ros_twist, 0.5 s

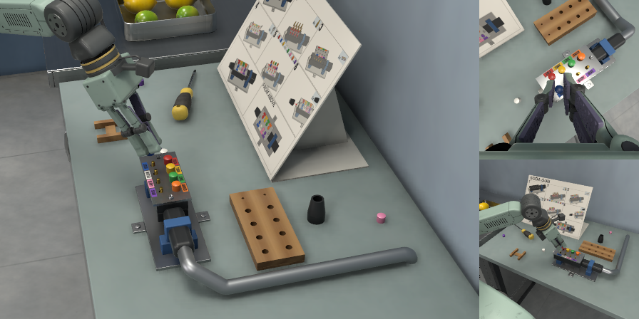R 637 9 121, 39 -26 -88, -56 -83 0, 14. Camera 521 -1103 905, 19 78 -60, 97 -24 0

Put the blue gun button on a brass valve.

twist: {linear: {x: 0.007, y: -0.006, z: -0.034}, angular: {x: 0.00, y: 0.00, z: 0.00}}
gripper: {position: 0.000}
